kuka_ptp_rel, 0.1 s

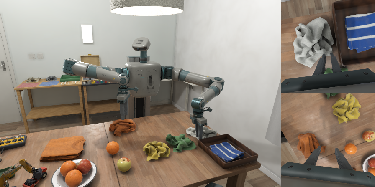R joints 121 54 -119 136 101 -76 16, 429 -261 188, 0 0 -100, 87 -50 0, 60. L joints 84 40 -98 103 78 -87 155, 599 243 33, 1 15 -99, 100 0 1, 21. Torso joints 630. Base. Camera 1499 -474 712, -91 28 -32, 29 96 0

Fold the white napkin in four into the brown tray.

L: PTP_REL {A1 -0.21, A2 0.06, A3 -0.10, A4 -0.22, A5 -0.13, A6 0.03, A7 -0.25}
L: GRIP(23.0)
